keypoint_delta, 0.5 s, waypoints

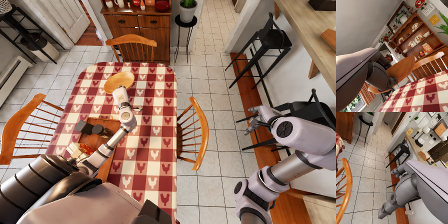R 357 464 154, 0 100 0, 50 0 87, 96, tips 15 -12 123, 26 105 124, 5 106 125, -16 106 122, -40 102 103. L -278 605 410, -28 64 72, 23 77 -59, 0, tips 15 -34 123, 21 -49 123, 5 -46 123, -11 -44 121, -29 -52 109. Base. Head 30 67. Camera 1632, 0 92 39, 100 0 0

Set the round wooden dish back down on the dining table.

R500500499500500501500501501t500500500i500500500 L501501499498498502498498502t504466483i498521488m500505497r500502499l501503499 B513507493 E500499
